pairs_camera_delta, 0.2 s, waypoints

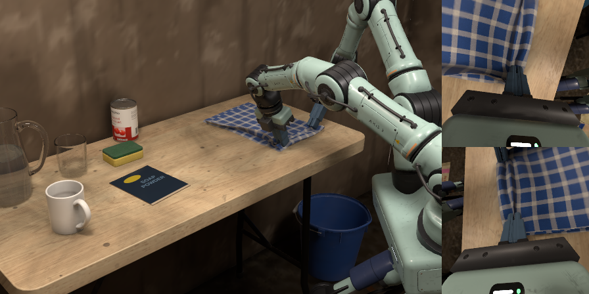R 281 -71 1738, -43 89 -11, -73 -28 63, 2. L 177 -19 1626, 32 69 64, 73 25 -64, 2. Camera 706, 1 -90 -43

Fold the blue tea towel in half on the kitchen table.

R: position x=+18 y=+10 z=-13 rotation rx=+0.5 ry=-0.1 rz=+0.2 grip=-2 | L: position x=+18 y=+11 z=-14 rotation rx=+0.5 ry=-0.6 rz=+1.2 grip=-2
